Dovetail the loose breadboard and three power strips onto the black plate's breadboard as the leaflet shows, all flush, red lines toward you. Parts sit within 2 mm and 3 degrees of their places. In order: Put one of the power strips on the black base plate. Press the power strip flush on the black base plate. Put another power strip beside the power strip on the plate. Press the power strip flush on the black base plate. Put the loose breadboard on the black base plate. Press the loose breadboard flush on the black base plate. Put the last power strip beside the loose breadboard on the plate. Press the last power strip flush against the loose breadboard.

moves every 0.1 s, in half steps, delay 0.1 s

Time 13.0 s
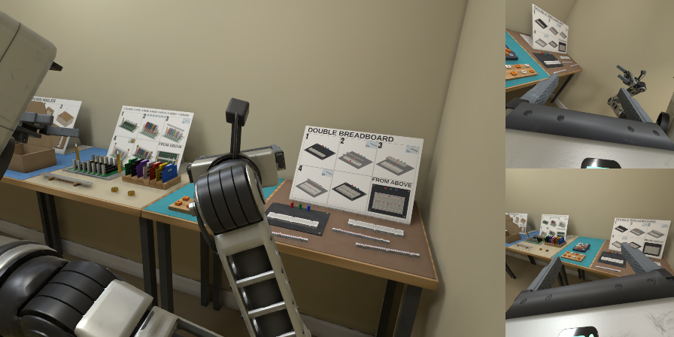C517 R494530379500507600598479502110e515595319 L392531428600507503506458409110e302590421

hold
R500496500 L500496500
R500484500e500484500 L500484500e500484500
R500468500e500468500 L500468500e500468500
R500456500e502456500 L500456500e500456502
R500452500e504452498 L500452500e502454504
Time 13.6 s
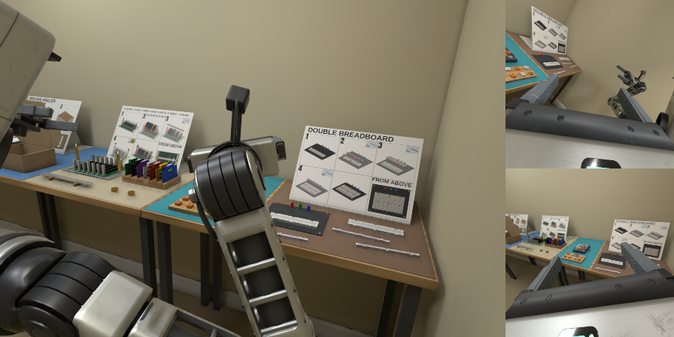C517 R494525379500507600598479502110e515591319 L392526428600507503506458409110e303586422

R500454500e502452496 L500454500e502456504
R500462500e500462500 L500462500e500462500
R500466500e498466502 L500466500e500464498
R500462500e498462500 L500462500e500462498
R500458500e500458500 L500458500e500458500
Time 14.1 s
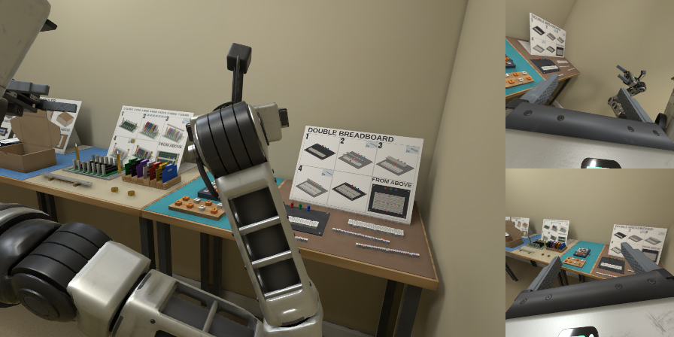C517 R494514379500507600598479502110e515580319 L392515428600507503506458409110e303575422

R500458500e500460500 L500460500e500460500
R500462500e498462502 L500462500e498462498
R500470500e494472504 L500470500e496468494
R500484500e496486504 L500484500
hold
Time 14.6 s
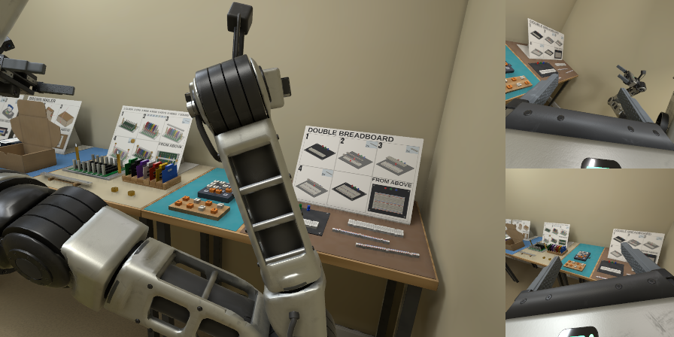C517 R494504379500507600598479502110e515569319 L392505428600507503506458409110e303564422

R500500500
hold
hold
hold
B502500496
B507500487
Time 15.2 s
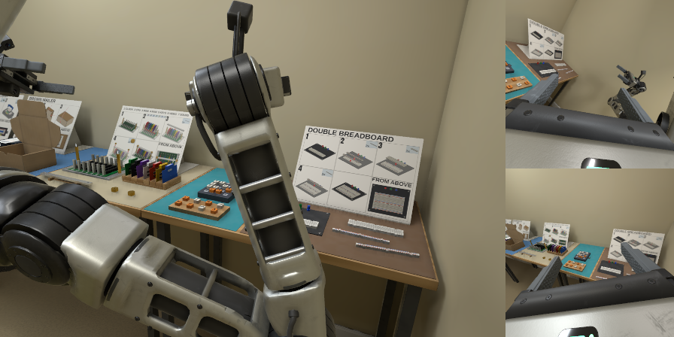C517 R494504379500507600598479502110e515569319 L392505428600507503506458409110e302564421

B514500475
B521499463
R502500500 B527499452
L504500500 B533498443
B537498436
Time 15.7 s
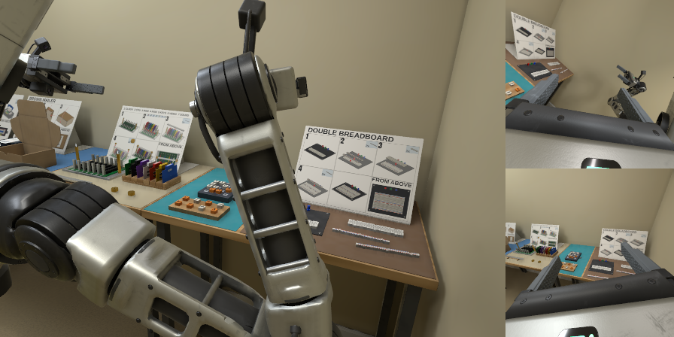C517 R502504375513507599597479489110e515569314 L408505437599507490494458409110e315564438

R502502500 B540498430
B542497425
B543497422
B543497422
B543497424
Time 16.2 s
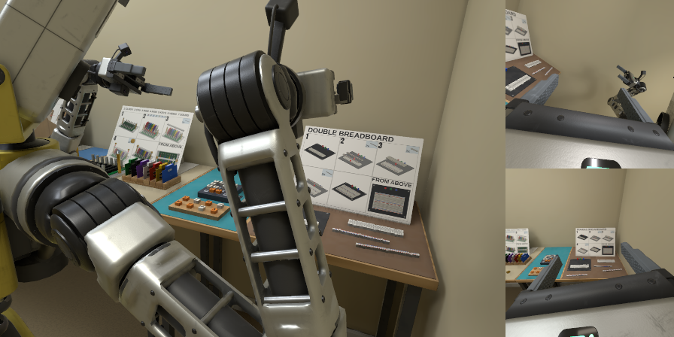C517 R518504362539507592590479463110e514569301 L445505448593507463469458414110e355564474

B541497428
B538497433
B534498439
B529498447
B523499458
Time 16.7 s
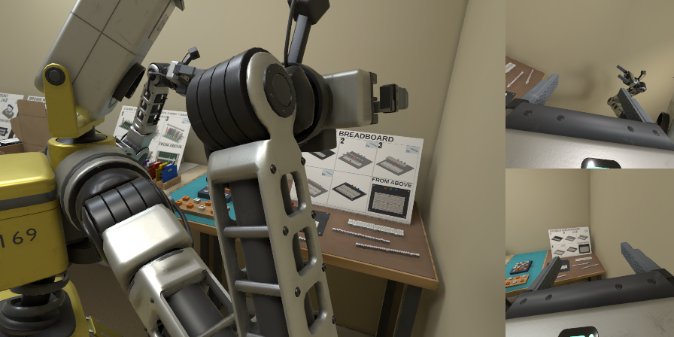C517 R530504348561507579578479441110e510569289 L481505449580507441449458425110e402564498

B517500469
R498498502 B511500481
L498500502
R500500502 L498500502 B502500505
B502500518
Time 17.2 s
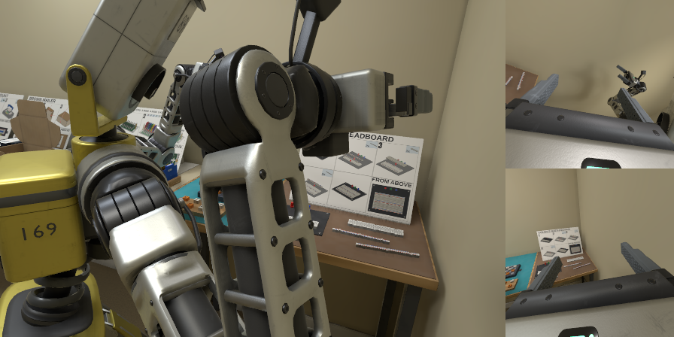C517 R533504343567507574573479435110e508569284 L492505447575507435443458429110e422564503

B504500532
R502500502 L500500502 B506500544
B508501554
B509501562
R500500502 B509501569
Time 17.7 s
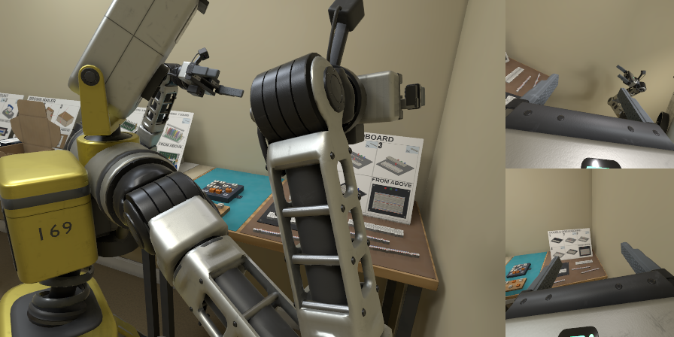C517 R540504362555507583582479447110e522569297 L483505459585507447454458421110e407564503

L498500500 B509500573
B510500575
B510501575
B510501573
B509501568
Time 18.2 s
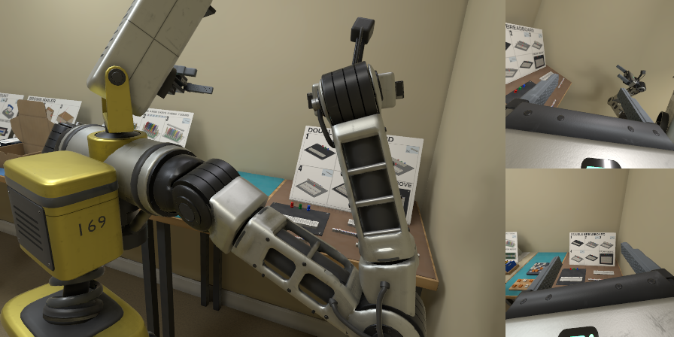C517 R545504397530507595594479472110e544569330 L463505475596507472478458412110e378564497

B508500561
B507500552
B505500541
L502500500 B504500529
B502500516
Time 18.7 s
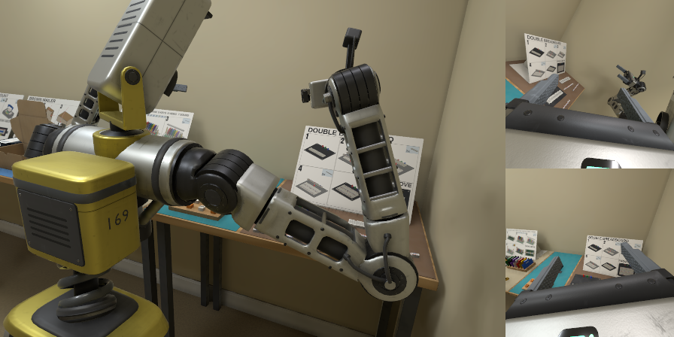C517 R542504423511507599597479491110e556569359 L446505483599507492496458409110e357564487

R502500496 L504500500
L502500498
hold
hold
hold
R496522508496492502460
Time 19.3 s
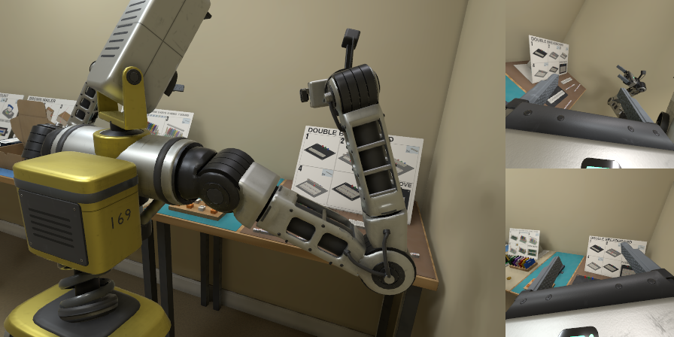C517 R541504425509507599598479492110e557569363 L445505483600507494497458409110e355564485

R492546516492484502460
R489568524490478504460
R485582528486472504460
R483588530484468504460
R485588530482466504460
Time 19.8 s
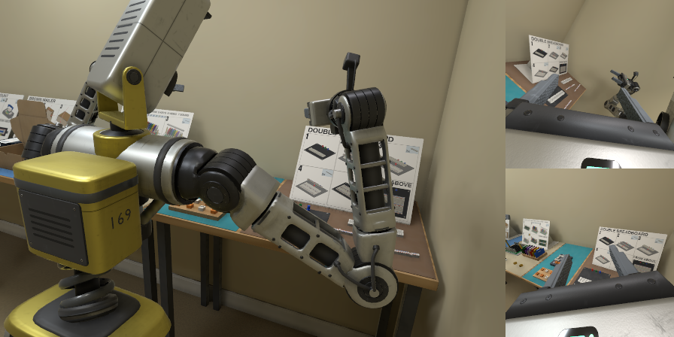C517 R539517429493514599598482509070e552581367 L445505483600507494497458409110e355564485

R485588528482466502481
R483590528482466502500
R483588530484468500500
R485588530484468498500
R485586528484468498500
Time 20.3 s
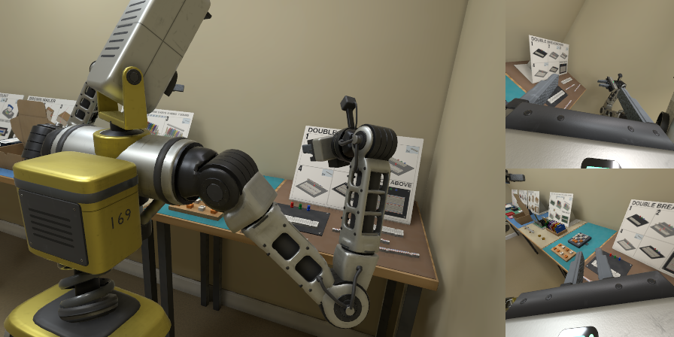C517 R535541437463529588590487542022e542594369 L445505483600507494497458409110e355564485

R483586528482466496500
R483586528484466494500
R485586528484468494500e506490482
R485586528484468494500e514484482
R485586526484468492500
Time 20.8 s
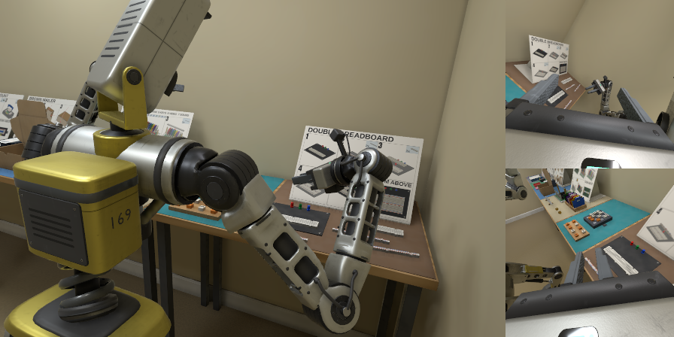C517 R530565445440542567572492569022e539596368 L445505483600507494497458409110e355564485

R485584528486468490500e520482508
R485584528488468490500e526474511
R485584524488468490500
R488584522488468490500
R490576518490472490500e515486528
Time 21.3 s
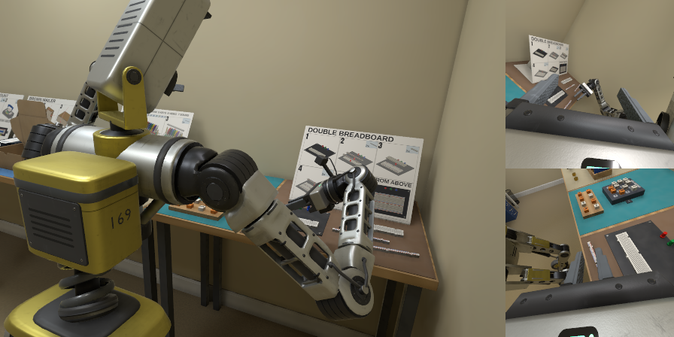C517 R526588452427555540547497588022e544591370 L445505483600507494497458409110e355564485

R492566514494480492500e514486518
R496548506496490494500
R498532502498496498500
R500516500
R500506500
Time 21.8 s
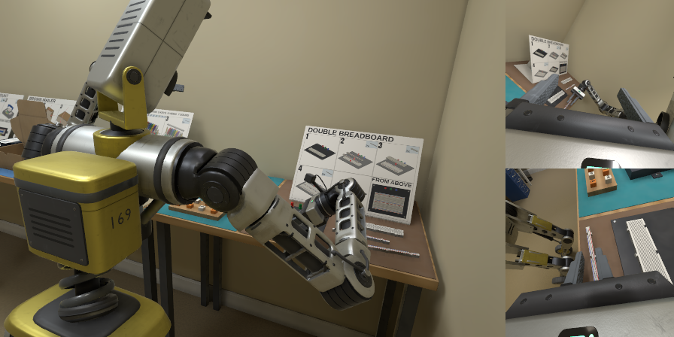C517 R524604455425561525531500595022e546589375 L445505483600507494497458409110e355564485

hold
hold
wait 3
R500510502500500498500
R498520502
R498522502
